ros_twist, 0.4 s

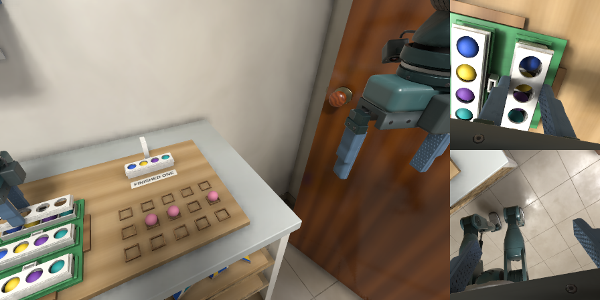R 323 -258 256, 0 0 -100, 0 -100 0, 110. L 460 386 77, 0 0 -100, 94 34 1, 36. Base. Camera 116 -10 450, 81 -10 -58, -12 -99 0

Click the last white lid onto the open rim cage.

right_twist: {linear: {x: 0.000, y: 0.000, z: 0.000}, angular: {x: 0.00, y: 0.00, z: 0.00}}
right_gripper: {position: 0.110}
left_twist: {linear: {x: 0.002, y: 0.002, z: -0.034}, angular: {x: 0.02, y: 0.02, z: 0.00}}
left_gripper: {position: 0.032}
cmd_vel: {linear: {x: 0.000, y: 0.000}, angular: {z: 0.000}}
